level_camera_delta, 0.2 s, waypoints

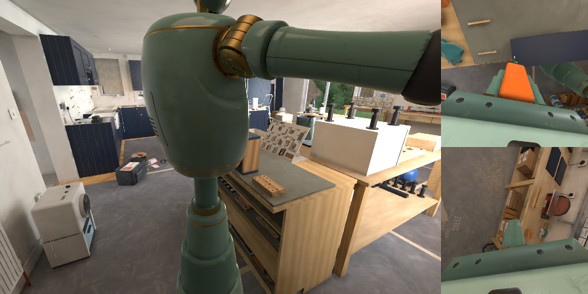R 655 101 313, 53 79 -30, 70 -61 -37, 0. L 54 121 1406, 1 100 0, 9 0 -100, 42. Base. Camera 1431, 0 32 95, 100 1 0

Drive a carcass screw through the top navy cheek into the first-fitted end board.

R500500499500500500500 L499503500499500501490 B500500500
